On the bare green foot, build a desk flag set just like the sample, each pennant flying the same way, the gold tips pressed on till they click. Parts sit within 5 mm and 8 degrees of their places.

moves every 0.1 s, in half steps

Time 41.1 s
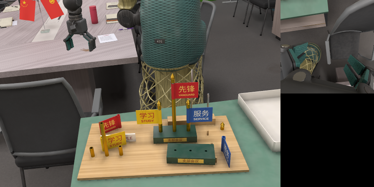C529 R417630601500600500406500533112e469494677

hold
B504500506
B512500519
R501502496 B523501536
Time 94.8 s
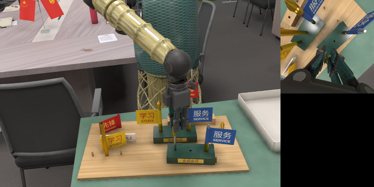C529 R520661468499600500534501406013e453560557

R502574501e503532484
R502554501e503524487
R500534500
R500522500
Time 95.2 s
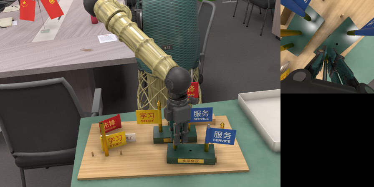C529 R521674468499600500534501406013e453566554

R502514501
R502508501
R500502500
hold
hold
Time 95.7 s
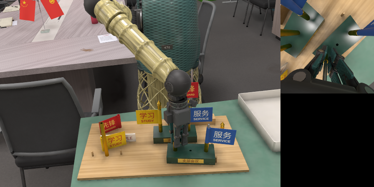C529 R521676468499600500534500406013e454567554

R500502500500500500517
hold
hold
hold
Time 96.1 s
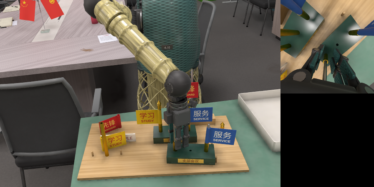C529 R521676468499600500534500406030e454567554

R502492501
R502478501
R500454500
R500428500
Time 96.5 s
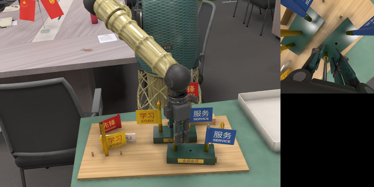C529 R521669468499600500535500406030e453565555

R500410500e493462520
R499400502e491462522
R492408503e490462523
R479430508e481468521
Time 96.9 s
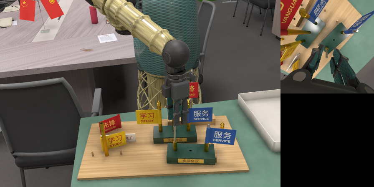C529 R519649468499600500534500406030e451556560

R456458514
R425486522
R405506526500502500500
R400518529e418492529
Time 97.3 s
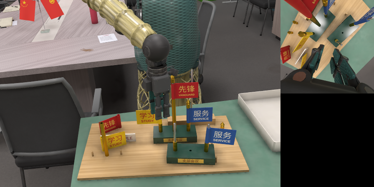C529 R502647473499600499534500406030e439550566

R400524529e418498529
R400528529502502501500e423502530
R401528530
R400528532
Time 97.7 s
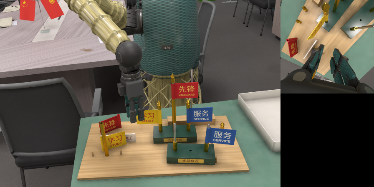C529 R480653480499600500533500406030e422550573

R406530532
R408538531e433514531
R425546525
R451554516
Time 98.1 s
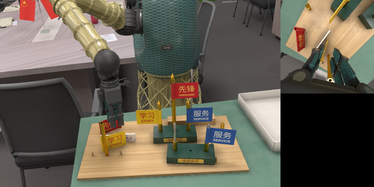C529 R462662486499600500533500406030e408553580

R478548507
R493534502
R499520502500502500500
R499514502
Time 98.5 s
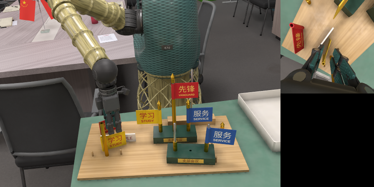C529 R460669487499600500532500405030e406556579

R500508500
hold
hold
hold
R500506500
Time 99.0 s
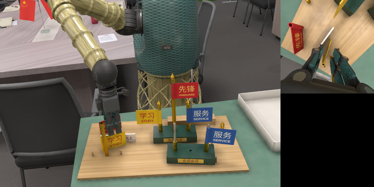C529 R460670487499600500532500405030e406556579

R503516500
R503524500
R500528500
R500526500
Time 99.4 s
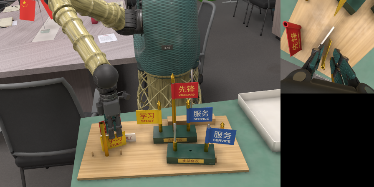C529 R460675487499600500532500405030e407558577

R502520501e497514492
R502512501
hold
hold
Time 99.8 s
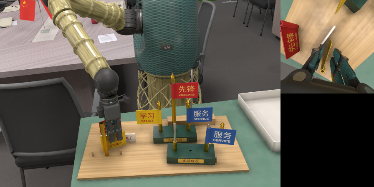C529 R460678487499600500532500405030e406560576

hold
R500500500500500500470
hold
hold
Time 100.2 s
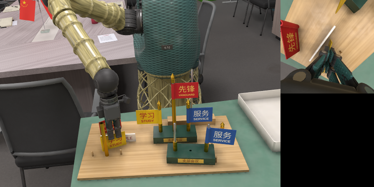C529 R460678487499600500532500405001e406560576

hold
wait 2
R503492500
R503478500
R502464501
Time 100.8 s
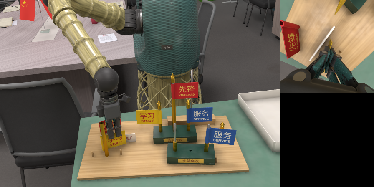C529 R460676487499600500532500405001e406559576

R500454500
R500440500500504500500
R502424501500514500500e500466524
R502406501502526501500e505458528
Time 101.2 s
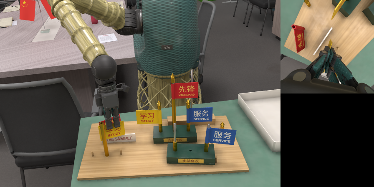C529 R460663487500600500528500404001e406553581

R502394501502540501500e515448532
R504390501500552500500e523442534
R507390501500562500500e529440534
R507388501500570500500e538438533
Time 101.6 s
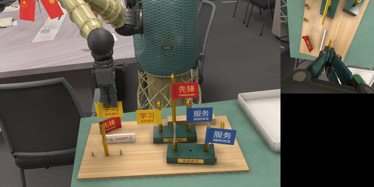C529 R461640487499600500490500401001e410540588

R508388499500576500500e544436531
R511392499502582501500e553438531
R513392498502588501500
R518394500500590500500
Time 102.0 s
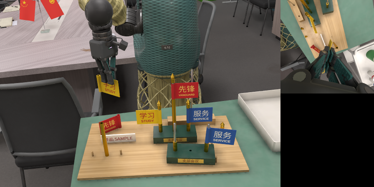C529 R463615487499600500433499426001e422527596

R527398500500590500500
R539408495500590500500
R556422485500590500500e591466506
R569438476502590501500e599478491
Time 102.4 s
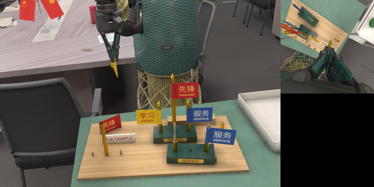C529 R471595485499600500401499486001e440516600

R576450465501592498500
R581464457500590500500
R582478449500586500500
R576506450500584500500
